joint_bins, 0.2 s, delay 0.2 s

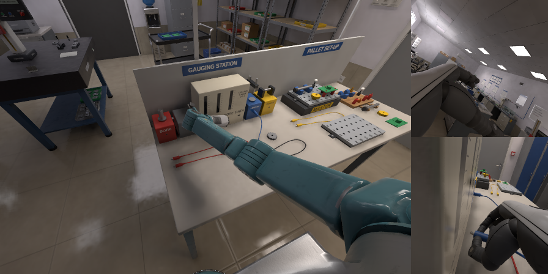R joints 57 4 -36 44 -25 -94 135, 647 -315 40, 47 -28 -84, -27 -95 17, 1, tips 19 35 106, 18 56 109, 6 46 63. L joints 103 127 6 144 88 -94 120, 142 417 633, 99 12 -4, 10 -92 -37, 96, tips 15 12 123, 21 -106 124, 4 -106 125. Torso joints 335. Base. Head -22 45. Camera 134 -31 543, 66 -27 -71, -38 -93 0

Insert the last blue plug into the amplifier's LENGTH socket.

127 129 128 131 128 127 127 0 127 124 131 127 131 131 128 128 128 128 128 128 128 128 128 128 255 128 128 128 128 128 128 128 128 128 128 128 128 128 128 128
